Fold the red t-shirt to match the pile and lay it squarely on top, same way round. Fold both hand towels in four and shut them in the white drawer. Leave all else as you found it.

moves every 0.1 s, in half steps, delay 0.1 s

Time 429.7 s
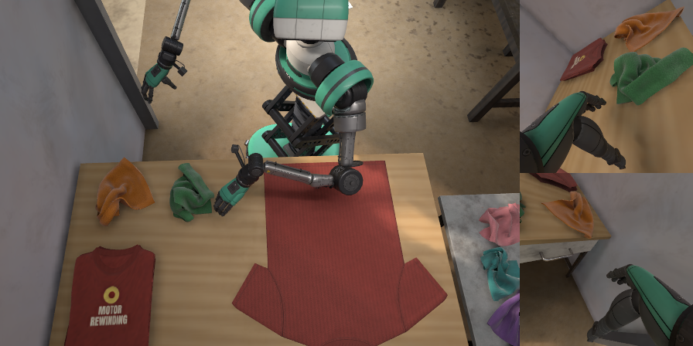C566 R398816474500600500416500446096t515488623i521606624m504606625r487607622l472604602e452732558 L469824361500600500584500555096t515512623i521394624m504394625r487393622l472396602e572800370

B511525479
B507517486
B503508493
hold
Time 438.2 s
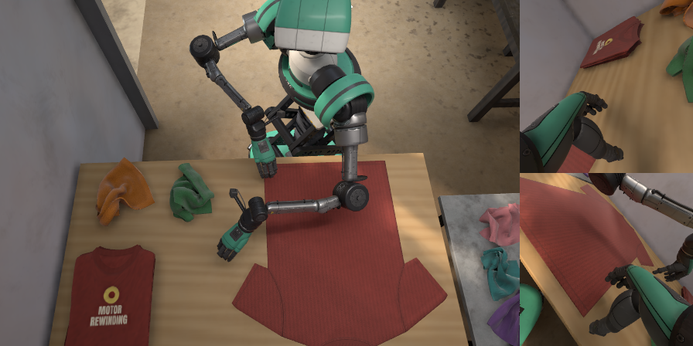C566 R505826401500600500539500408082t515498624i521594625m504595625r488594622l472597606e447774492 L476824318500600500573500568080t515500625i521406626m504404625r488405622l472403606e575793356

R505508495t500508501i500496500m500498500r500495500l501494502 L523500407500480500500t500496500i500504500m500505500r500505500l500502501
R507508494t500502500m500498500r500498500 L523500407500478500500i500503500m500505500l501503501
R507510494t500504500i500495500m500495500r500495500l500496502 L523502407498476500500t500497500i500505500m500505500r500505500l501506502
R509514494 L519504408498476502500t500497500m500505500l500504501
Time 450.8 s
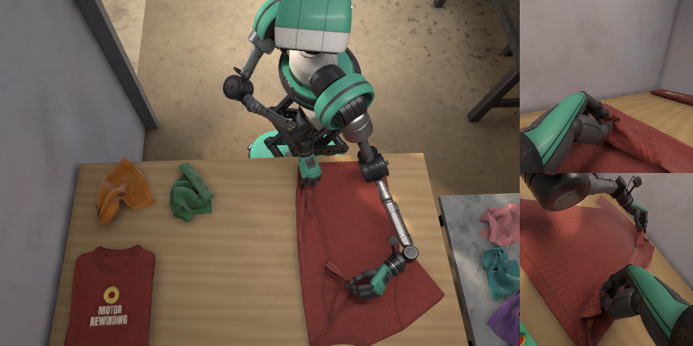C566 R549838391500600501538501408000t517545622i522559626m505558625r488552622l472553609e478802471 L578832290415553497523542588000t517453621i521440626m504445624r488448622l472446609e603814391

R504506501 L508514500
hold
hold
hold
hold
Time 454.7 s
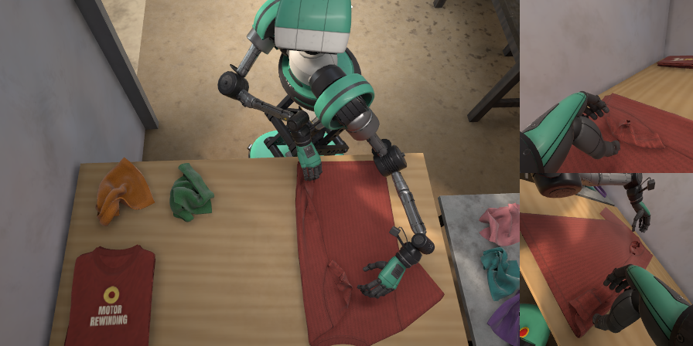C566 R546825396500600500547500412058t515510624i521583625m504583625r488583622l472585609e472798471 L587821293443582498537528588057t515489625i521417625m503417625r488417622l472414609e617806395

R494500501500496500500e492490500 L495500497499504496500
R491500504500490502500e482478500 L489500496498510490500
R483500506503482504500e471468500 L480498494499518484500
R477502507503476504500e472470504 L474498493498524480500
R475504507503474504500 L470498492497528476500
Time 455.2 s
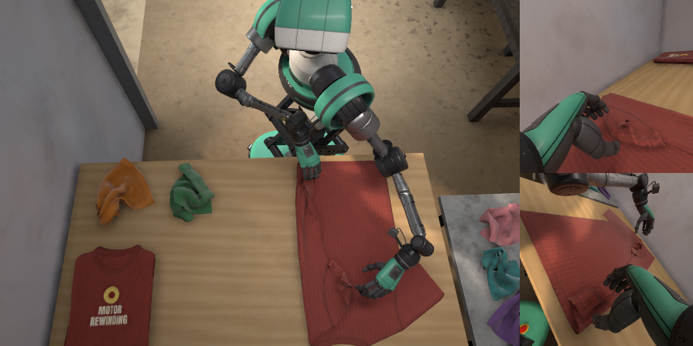C566 R544824397498600501554501416058t515510624i521583625m504583625r488583622l472585609e468792471 L584821292450586502547526585057t515489625i521417625m503417625r488417622l472415609e618803390

R475502509503474504500 L472498492497528476500
R477502509505474503500 L472500494497526476500
R477502509505474503500e480474502 L474500493497526476500
R479504508503474504500e475462499 L474502495497526476500
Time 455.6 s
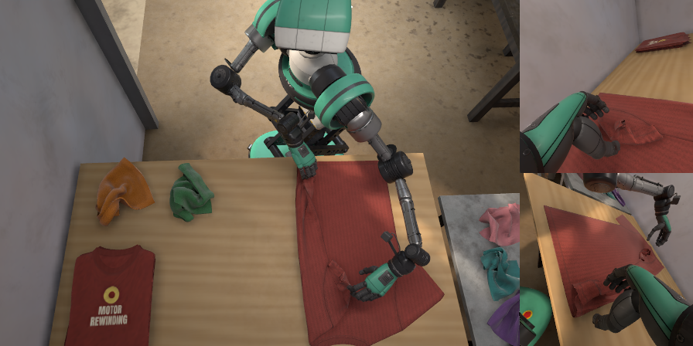C566 R539825399496600502568504427058t515510624i521583625m504583625r488583622l472585609e464789473 L579821290465593508565518574057t515489625i521417625m503417625r488417622l472415609e618797383

R479504508503474504500e480468500 L474500493497528476500
R481504506503474504500e490482500 L474502495497528476500
R483504506503474504500 L476500495497526476500
R483504506503474504500 L479502496497526476500
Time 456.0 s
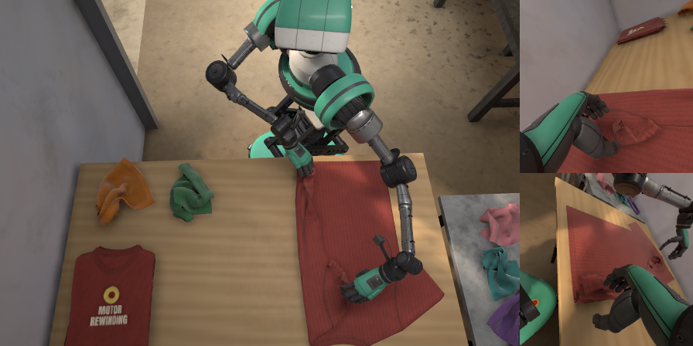C566 R535826400493600503580507441058t515510624i521583625m504583625r488583622l472585609e461784473 L575821289483598511580507559057t515489625i521417625m503417625r488417622l472415609e617790376

R485504507503474504500 L479502496497526476500
R487504505503474504500 L479504498497528476500
R489504504505474503500 L481504498497526476500
R491504504505474503500 L483504497497526476500
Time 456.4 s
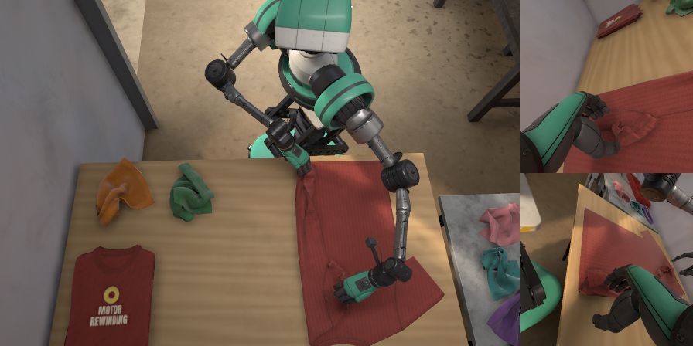C566 R532827401490599503589510456058t515510624i521583625m504583625r488583622l472585609e461783472 L572822289502599511590493543057t515489625i521417625m503417625r488417622l472415609e615784369

R493506504503474504500 L485502499497526476500
R494506501503474504500 L488504501497528478500
R496508501503474504500 L488508501497526478500
R498516500 L486522501499518486500
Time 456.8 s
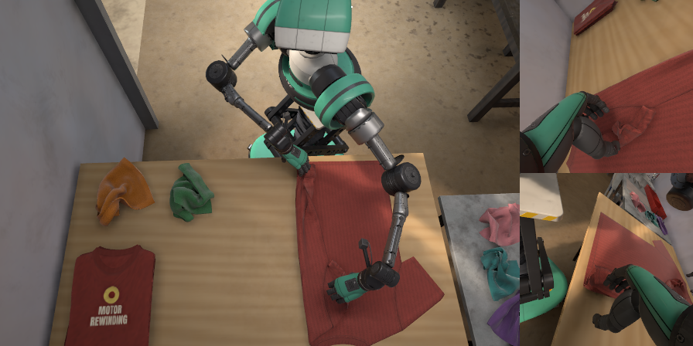C566 R531828402487599503596513474058t515510624i521583625m504583625r488583622l472585609e463783470 L570823288520598507594479526057t515489625i521417625m503417625r488417622l472415609e613778364

R498528500500494502500 L486536503
R498536500 L489548504e500504502
R500534502 L493550506e503504504
R504530501500500500500e509524506 L501546506
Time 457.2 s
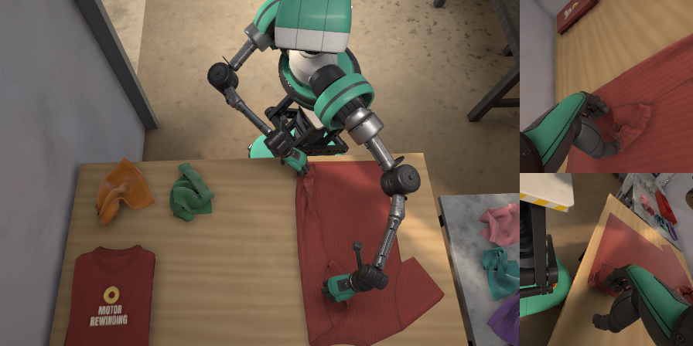C566 R530834402486599503597514479058t515510624i521583625m504583625r488583622l472585609e464785470 L567831289525597506594474521057t515489625i521417625m503417625r488417622l472415609e612778364

R508524500e511520502 L510536508
R519516502 L528522508
R527506502 L542508507
R536502505 L552502505
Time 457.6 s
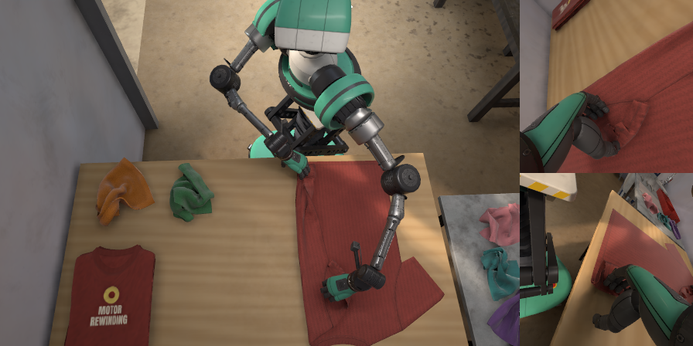C566 R533838402486599503597514479057t515510624i521583625m504583625r488583622l472585609e466788469 L571837290525597506594475521057t515489625i521417625m503417625r488417622l472415609e614781366

R536502505m500500501 L552500505
R533502503 L554500505
R533500503m500501501 L552500503
R534502505 L552500505
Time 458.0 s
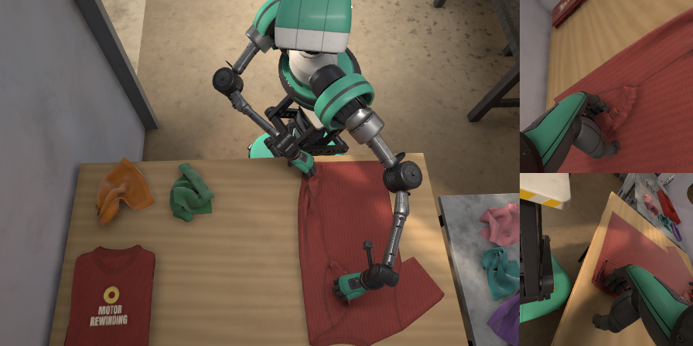C566 R539838403486599503597514479057t515510624i521582625m504581625r488583622l472585609e469789467 L581837291524597506594475521057t515489625i521417625m503417625r488417622l472415609e617783370

R534502505m500503500e521514492 L552500505
R533502503e528526496 L554500505
R535502503 L554502503
R535502503m500503501 L552502503
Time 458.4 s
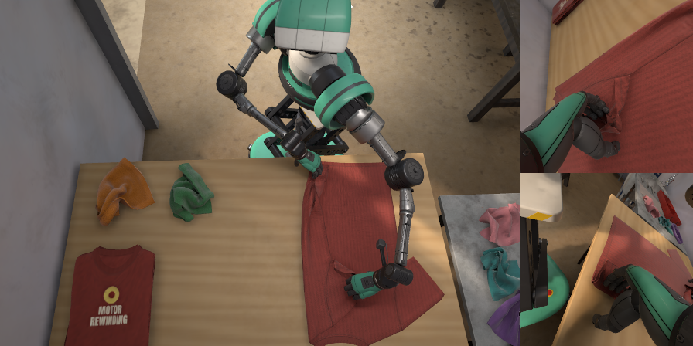C566 R546838403486599503597514479057t515510624i521582625m504582625r488583622l472585609e474792466 L592837292524597506595475521057t515489625i521417625m503417625r488417622l472415609e619783372

R533504503 L552502505
R531504504m500503501 L552500505
R529502504e511492485 L552498505500500498500
R523496503i500502501m500504501e505488487 L546490507
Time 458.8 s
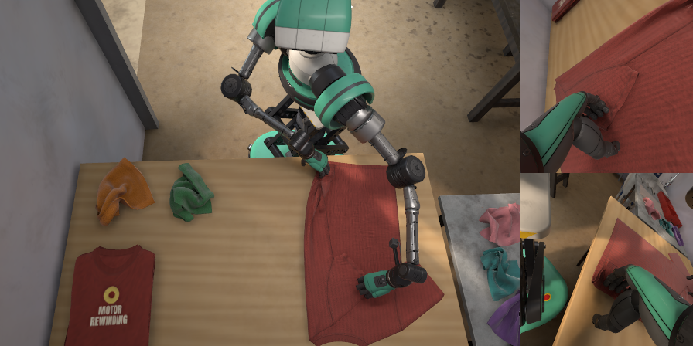C566 R553838404487599503597514479056t515510624i521582625m504582625r488583622l472585609e477792463 L602838293524597506594475521057t515489625i521417625m503417625r488417622l472415609e620783374

R516486501 L539478510
R508472500 L527464511
R504462501 L516452509e514484507
R502456502i500499499m500498499 L508448509
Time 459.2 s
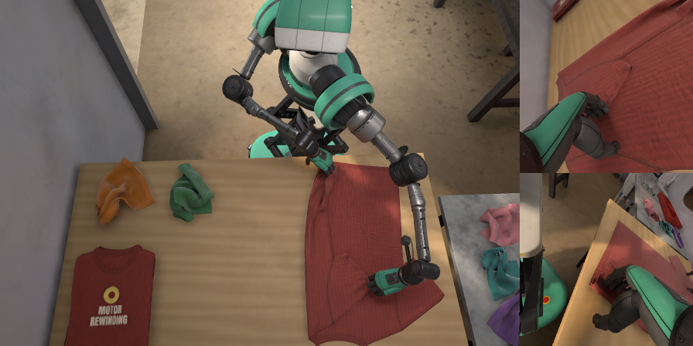C566 R556835404486599503597514479059t515510624i521584626m504585626r488583622l472585609e477790461 L609833295525597506594475521057t515489625i521417625m503417625r488417622l472415609e623782376

R500458500 L504448507
R500464500 L501458506
R500474500 L501468504
R500486500 L500482502
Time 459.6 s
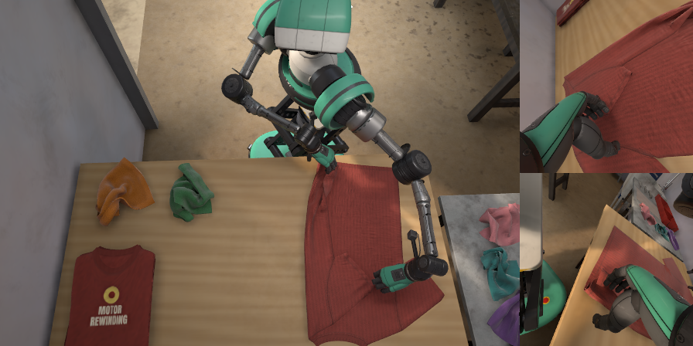C566 R556827404486599503597514479058t515510624i521583625m504583625r488583622l472585609e477787460 L610824296525597506594475521057t515489625i521417625m503417625r488417622l472415609e624780377

hold
hold
hold
R500502500500500498500t500502500i500499500r500498500l500498500
R502504498499500494500t500508500i500496500m500498500r500494500l500494500
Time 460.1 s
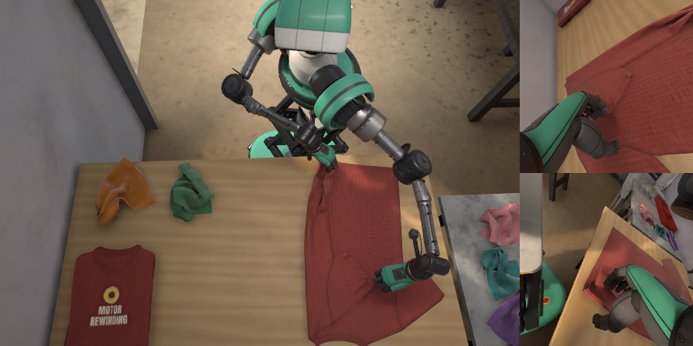C566 R556826404486599503597514479058t515511624i521583625m504583625r488583622l472585609e477787460 L610822296525597506594474521057t515489625i521417625m503417625r488417622l472415609e624780377

R501510496498500492500t500502500i500497500r500498500l500498500
R503514495498500488500t500504500i500495500m500493500r500495500l500495500
R503520495497500486500t500504500i500495500m500490500r500495500l500495500
R503524495495500485500t500504500i500495500m500495500r500495500
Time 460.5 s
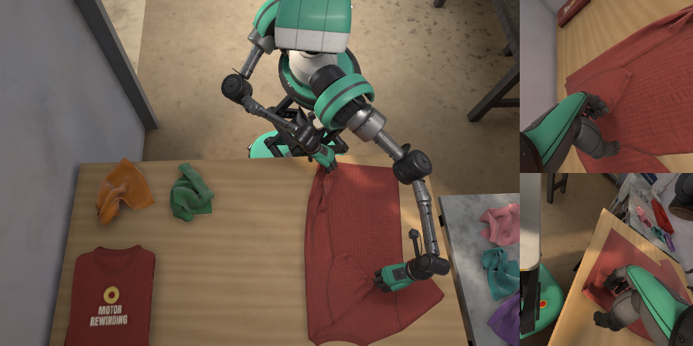C566 R557828403493600502597507479048t515516624i521578625m504578625r488578622l472579609e476791462 L610822296525597506594474521057t515489625i521417625m503417625r488417622l472415609e624780377

R501528496498500488500t500504500i500495500m500496500r500495500l500496500
R502530498498500492500t500504500i500496500r500497500
R502532498t500505500i500498500
R502532498t501515497i500493499m500495499
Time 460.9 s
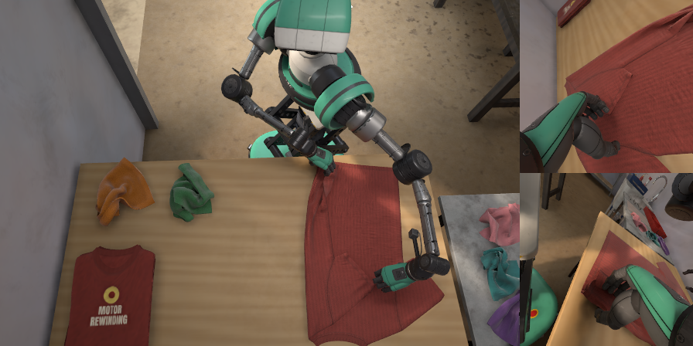C566 R557834402500600500598500478037t515521624i521572625m504573625r488572622l472574609e477795465 L610822296525597506594474521057t515489625i521417625m503417625r488417622l472415609e624780377

R500526500t500502500i500499500m500499500
R500518500t499496501
R500510500i500503501
hold
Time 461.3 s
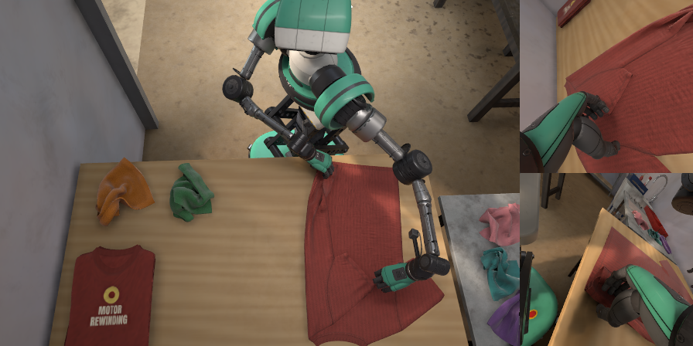C566 R557839402500600500598500478032t515524624i521570625m504571625r488572622l472574609e477796466 L610822296525597506594474521057t515489625i521417625m503417625r488417622l472415609e624780377

Rt500499500
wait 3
R500502500
hold
R500504500
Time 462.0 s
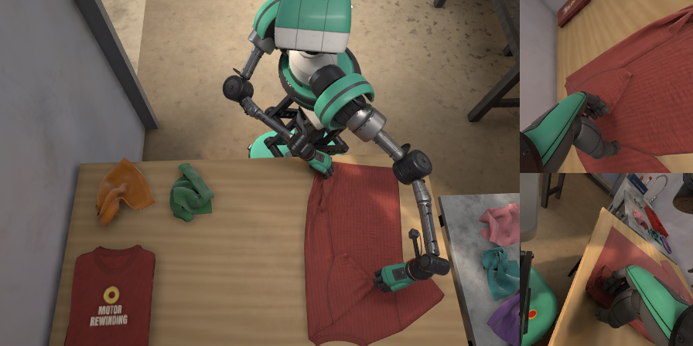C566 R558840402500600500598500478034t515522625i521571626m504571625r488572622l472574609e477796466 L610822296525597506594474521057t515489625i521417625m503417625r488417622l472415609e624780377

Ri500501500
hold
R500502500m500501501
Ri500502500
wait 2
Rt500503500i500499500m500499500r500495500l500495500
Rt501509498i500496499m500498499r500493500l500494500
Rt500502500i500499500m500499500r500498500l500498500
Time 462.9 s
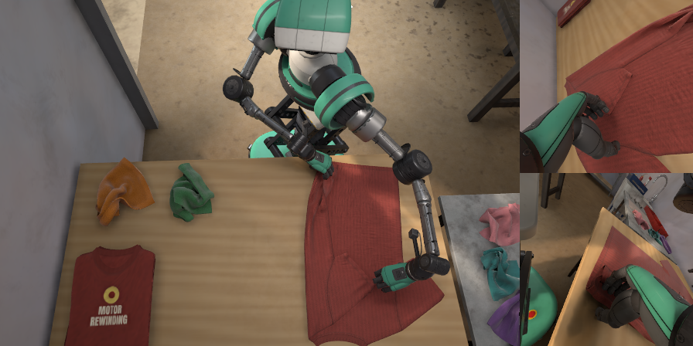C566 R558840402500600500598500478032t515524624i521571625m504570625r488569622l472571609e477797466 L610822296525597506594474521057t515489625i521417625m503417625r488417622l472415609e624780377

Rt501506499i500497500m500498500r500497500l501497500
R498502502t500499501i500500501r499500500l501500500
Rt500501500m500500501r500498500l500498500
Rt500507498i500496499m500498499r500497500l500498500
